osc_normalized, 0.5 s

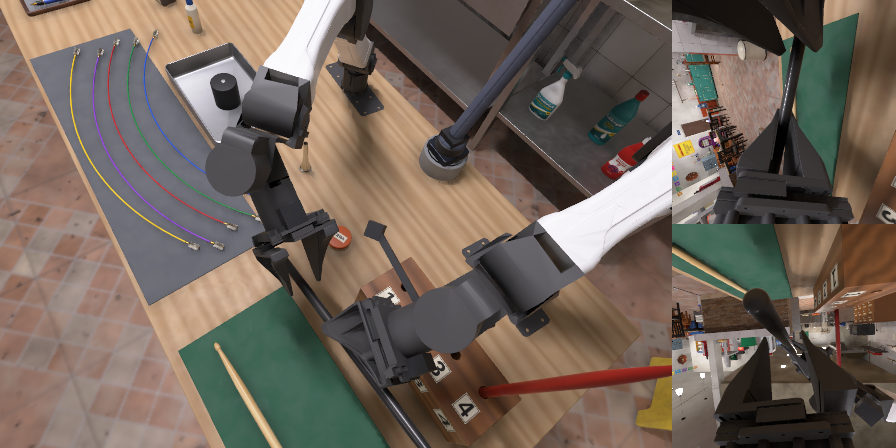R 435 158 955, -1 87 -49, -99 -6 -10, 44. L 429 239 971, 77 -14 -63, -60 18 -78, 13. Camera 509 314 1471, -28 -37 -88, -87 48 8

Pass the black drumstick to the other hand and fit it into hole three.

[-0.012, -0.011, 0.044, -0.011, 0.012, 0.000, -0.18, -0.014, 0.013, -0.013, 0.030, 0.014, 0.000, 0.78]
